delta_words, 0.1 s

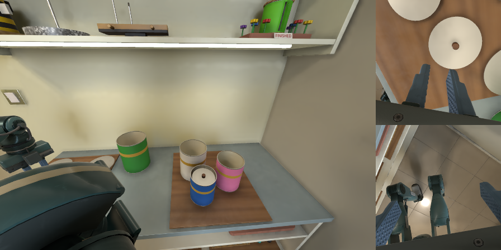R 374 210 23, 0 100 0, 76 0 -66, 110. L -553 384 338, 0 100 0, 37 0 93, 24. Base. Head 41 27. Camera 511, 0 45 89, 100 0 0

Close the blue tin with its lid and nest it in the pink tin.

R right 0 L left 53 down 14 near 11 ccw 3 B500500500 E500500
